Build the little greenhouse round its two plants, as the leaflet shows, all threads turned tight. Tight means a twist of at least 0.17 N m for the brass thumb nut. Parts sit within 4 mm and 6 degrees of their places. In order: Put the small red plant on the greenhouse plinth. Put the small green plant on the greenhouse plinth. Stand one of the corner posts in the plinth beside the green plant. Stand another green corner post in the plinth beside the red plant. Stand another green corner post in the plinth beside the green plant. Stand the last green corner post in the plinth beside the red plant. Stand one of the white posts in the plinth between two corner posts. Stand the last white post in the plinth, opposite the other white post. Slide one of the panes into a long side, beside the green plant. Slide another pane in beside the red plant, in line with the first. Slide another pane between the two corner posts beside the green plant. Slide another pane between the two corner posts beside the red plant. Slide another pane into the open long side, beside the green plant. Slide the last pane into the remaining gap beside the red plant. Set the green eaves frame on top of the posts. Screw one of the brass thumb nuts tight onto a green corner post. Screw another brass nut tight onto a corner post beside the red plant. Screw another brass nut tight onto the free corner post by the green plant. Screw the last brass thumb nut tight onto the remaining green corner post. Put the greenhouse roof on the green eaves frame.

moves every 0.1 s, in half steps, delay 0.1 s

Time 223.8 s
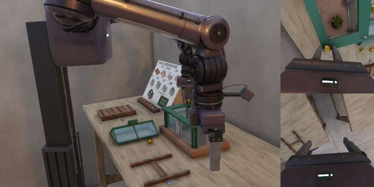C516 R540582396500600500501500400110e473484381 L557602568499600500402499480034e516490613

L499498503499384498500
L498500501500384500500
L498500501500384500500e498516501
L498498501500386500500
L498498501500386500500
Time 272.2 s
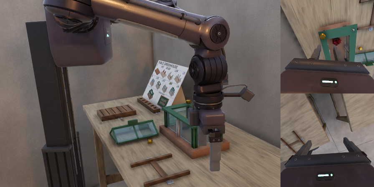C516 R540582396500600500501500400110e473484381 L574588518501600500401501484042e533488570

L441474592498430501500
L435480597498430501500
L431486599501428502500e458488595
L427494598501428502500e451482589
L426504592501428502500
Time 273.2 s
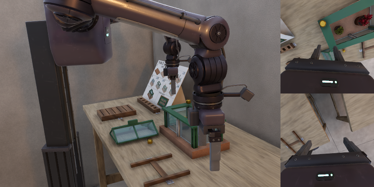C516 R540582396500600500501500400110e473484381 L535589567500600500504500400042e502490627

L427548547500430500500
L426552544500430500500
L428556540500430500500
L427558537500430500500
L428562534500428500500
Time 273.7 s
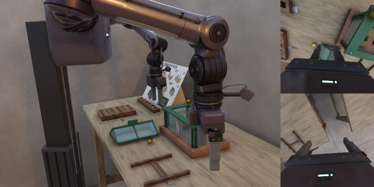C516 R540582396500600500501500400110e473484381 L515604579500600500567500425042e484496635

L428566530500430500500
L430568526500432500500
L434566524500436500500
L449554518500450500500
L466542512500466500500
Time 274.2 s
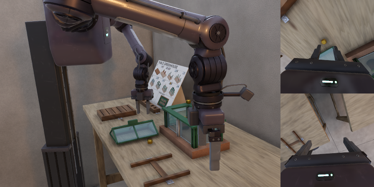C516 R540582396500600500501500400110e474484381 L497622586499600501598501478042e477500637

L484522503499484498500
hold
hold
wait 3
L500500500
L502500499
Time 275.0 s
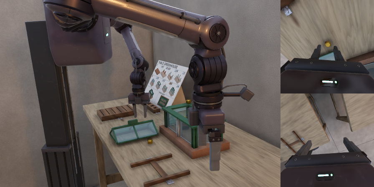C516 R540582396500600500501500400110e474484381 L495625587500600500599500485042e477501637

hold
hold
hold
L497520499498500501500
L499538498
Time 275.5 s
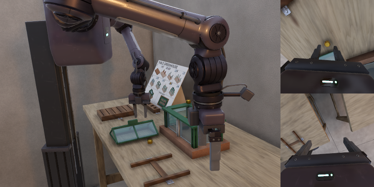C516 R540582396500600500501500400110e474484381 L496627586500600500599500485042e478502637

L500544500
L498540501
L498524501
hold
L496500502
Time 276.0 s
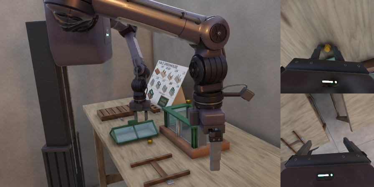C516 R540582396500600500501500400110e474484381 L496635586500600500599500485042e483507634

L496500502500500500460
L498500501500500500460
L500498500500500500460
L500498500500500500460
hold
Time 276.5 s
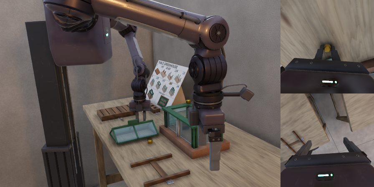C516 R540582396500600500501500400110e474484381 L496635586499600500599501485024e483507634

L498500501
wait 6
L496500502
hold
hold
hold
L499480498500492500500
L502454495500482500500
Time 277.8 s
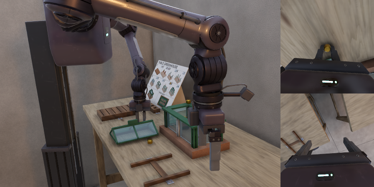C516 R540582396500600500501500400110e474484381 L496635586499600500599501486024e482506635

L509426487500464500500
L516408477500446500500
L519402471502436499500
L525404468502432499500
L528408465501430502500
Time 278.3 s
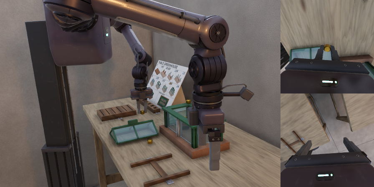C516 R540582396500600500501500400110e474484381 L499615581500600500597500524024e476499638

L532414461501430502500
L540424454500430500500
L548438447500430500500e579502470
L559462437500430500500e599506456
L570486434500430500500e602510443
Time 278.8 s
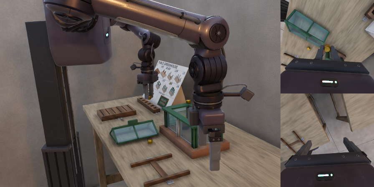C516 R540582396500600500501500400110e474484381 L510593569500600500561500579024e487498634

L570508443500430500500e581520446
L562522462500432500500e555522457
L541528483499440498500
L523526498499452498500
L511516504499472498500
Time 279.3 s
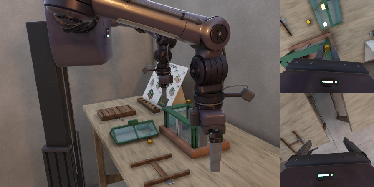C516 R540582396500600500501500400110e473484381 L528596556499600501497499600024e506503622

hold
hold
hold
hold
L496500502
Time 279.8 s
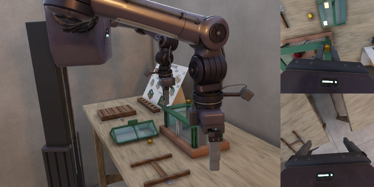C516 R540582396500600500501500400110e473484381 L529597556500600501489499599024e506504622

L496504502
L496508502
L498510501
L498510501
L498510501
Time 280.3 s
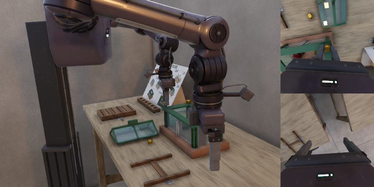C516 R540582396500600500501500400110e473484381 L529599556500600501489499599024e506505621

L497510504
hold
hold
hold
hold
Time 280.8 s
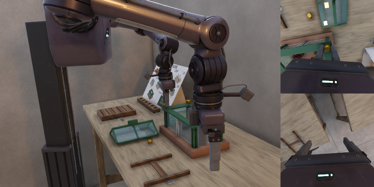C516 R540582396500600500501500400110e473484381 L529601556500600500490500599024e506505621

L498504501500546500500
L498504501500594500500e509490496
L496504502500610500500
L497502504500612500500
L497502504500614500500e508488494
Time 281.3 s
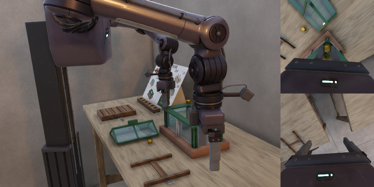C516 R540582396500600500501500400110e473484381 L529601556500600500562500578024e507503621

L497502504500612500500
L497502504500612500500
L496502502500614500500e510488493
L498502501500614500500
L498502501499612498500
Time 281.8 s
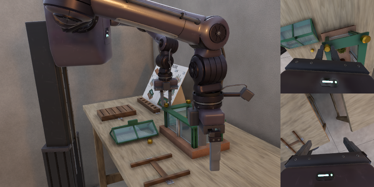C516 R540582396500600500501500400110e473484381 L529601556500600500598500483024e509500620

L497502504499612498500e508484494
L499502503499612498500
L498502501499612498500
L498502501499612498500
L498502501500612500500e513482490
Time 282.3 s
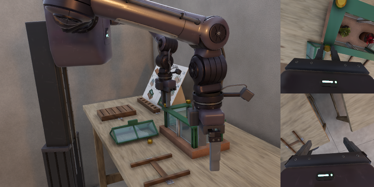C516 R540582396500600500501500400110e473484381 L528601556500600500532500405024e510496619

L498502501500612500500
L498502501498614501500
L498500501498612501500
L498500501499612498500e511480490
L498500501499612498500
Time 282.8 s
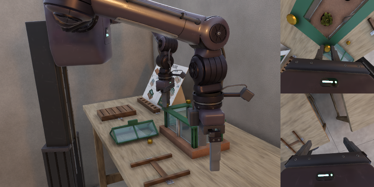C516 R540582396500600500501500400110e473484381 L529601556500600500432500427024e513491617

L496500502500612500500e502500499
L496500502500610500500
Re507500501 L499500503500610500500e502504499
L499500503500612500500
L499500503500612500500
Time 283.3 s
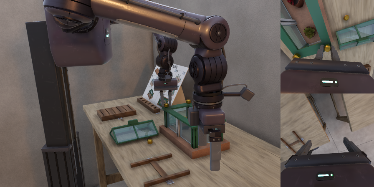C516 R540582396500600500501500400110e473485381 L529601556500600500403500524024e513490616

L498500501500604500510
L498500501500564500500
L498500501500522500500
hold
hold
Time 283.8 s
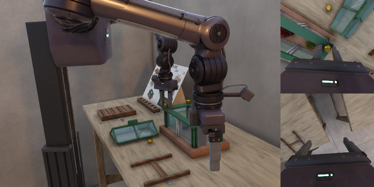C516 R540582396500600500501500400110e473485381 L529601556499600500427499568034e514488615

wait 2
L497500504499454498500
L499500503499408498500
L498500501500392500500
L496500502500390500500
L497498504499392498500
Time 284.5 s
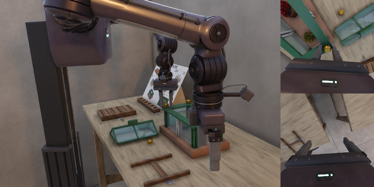C516 R540582396500600500501500400110e473485381 L529601556500600500400500508034e512493617

L499498503499392498500e494512505
L498500501500392500500
L498500501500392500500
L496500502500392500500
L496498502500392500500e498508501
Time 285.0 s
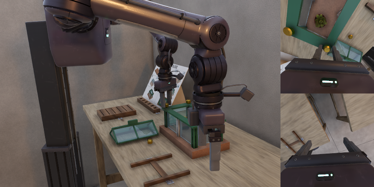C516 R540582396500600500501500400110e473485381 L529601556500600500442500418034e510497619

L499498503500390500500
L498500501500392500500
L496500502500392500500
L499500503500392500500
L499500503500392500500e500510496
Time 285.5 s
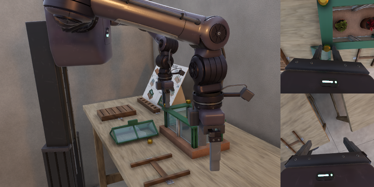C516 R540582396500600500501500400110e473485381 L529601556500600500542500409034e508501620

L498500501500392500500
L496498502500392500500
L496498502500392500500
L498500501500392500500
L499500503500390500500e499508498
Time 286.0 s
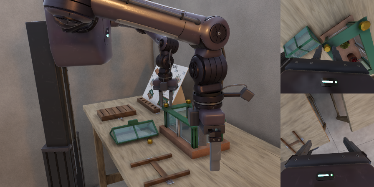C516 R540582396500600500501500400110e473485381 L528601556500600500600500490034e506504621

L497500504500390500500
L498498501500392500500
L498498501500392500500
L498500501500392500500e499508498
L496500502500392500500
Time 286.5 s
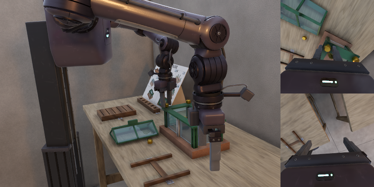C516 R540582396500600500501500400110e473485381 L529601556500600500558500582034e505507622

L498498501500400500487
L497500504500438500500
L499500503500478500500
hold
hold
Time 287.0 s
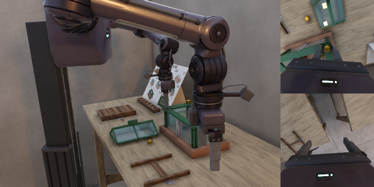C516 R540582396500600500501500400110e473485381 L529601556500600500502500600034e504508622

hold
hold
L498500501500500500496
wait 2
L496500502499550498500
L496500502499598498500e504488500
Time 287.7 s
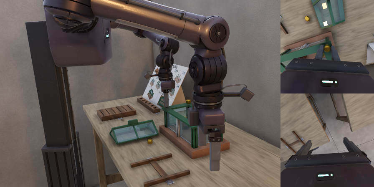C516 R540582396500600500501500400110e473485381 L529601556500600500508500600024e504508622

L498500501500612500500
L498500501500614500500
L498500501500616500500e509488496
L498500501500614500500
L498500501500614500500
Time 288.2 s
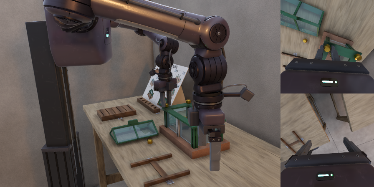C516 R540582396500600500501500400110e473485381 L529601556500600500587500549024e506505621

L498500501500614500500
L499500503500614500500e511484495
L499500503500614500500
L498500501500616500500
L498500501500614500500
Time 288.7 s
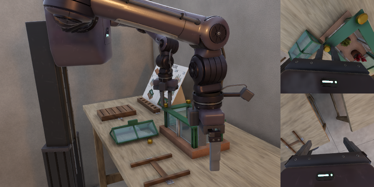C516 R540582396500600500501500400110e473485381 L529601556500600501584501445024e508502620

L498500501498614501500e509484496
L496500502498614501500
L496500502499614498500
L498500501499614498500
L498500501500616500500e512482492
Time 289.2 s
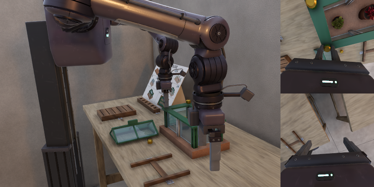C516 R540582396500600500501500400110e473485381 L529601556500600501478501402024e510498619

L498500501500616500500
L498500501500614500500
L498500501500614500500
L498500501498614501500e508482494
L498500501500614500500
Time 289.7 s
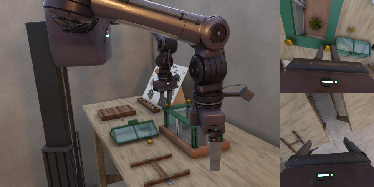C516 R540582396500600500501500400110e473485381 L529601556500600500403500476024e512493618

L498500501500614500500
L499500503500606500510
L499500503500566500500
L498498501500522500500
hold
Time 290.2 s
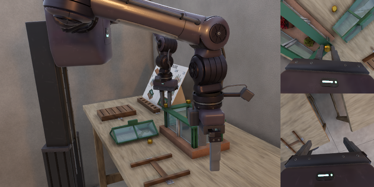C516 R540582396500600500501500400110e473485381 L529601556500600500417500556024e513490616

hold
L497500504
hold
hold
hold
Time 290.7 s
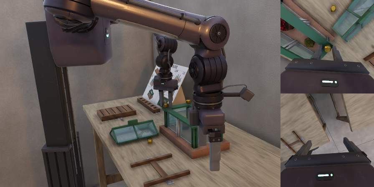C516 R540582396500600500501500400110e473485381 L529601556500600500417500556034e513490616

hold
L498498501500452500500e501504502
L498498501500404500500
L498500501499388498500
L497500504499386498500e494514505
L497500504500386500500
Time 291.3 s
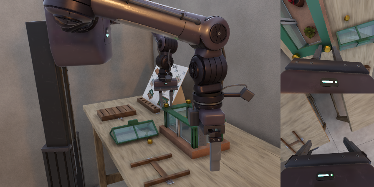C516 R540582396500600500501500400110e473485381 L529601556500600500402500480034e512493618

L498500501500386500500
L498498501500386500500
L498498501499386498500
L497500504500384500500e497512499
L496500502500384500500
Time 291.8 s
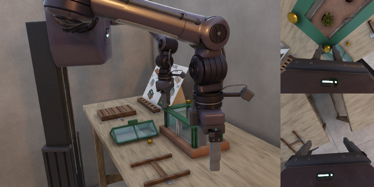C516 R540582396500600500501500400110e473485381 L529601556500600500474500403034e510498619

L498498501500386500500
L497500504500386500500
L499500503500386500500e496510502
L498500501500386500500
L498498501500386500500
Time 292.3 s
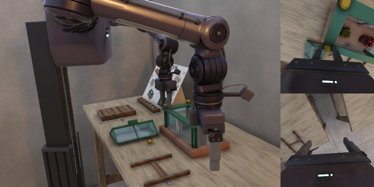C516 R540582396500600500501500400110e473485381 L529601556500600500574500433034e508502620

L496500502500386500500
L496500502502386499500e499512498
L499500503500386500500
L498498501500386500500
L497500504500386500500e497508499
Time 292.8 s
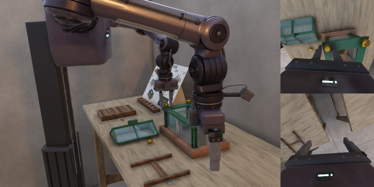C516 R540582396500600500501500400110e473485381 L529601556500600500593500536034e506505621

L498500501500386500500
L498498501500386500500
L496500502500386500500
L499500503500394500486e498506501
L498498501500434500500
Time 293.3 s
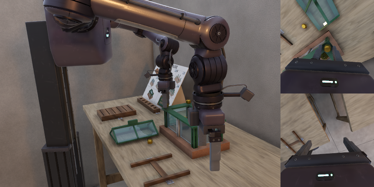C516 R540582396500600500501500400110e473485381 L528601556499600500522500597034e504508622

L498498501500478500500
hold
hold
hold
hold
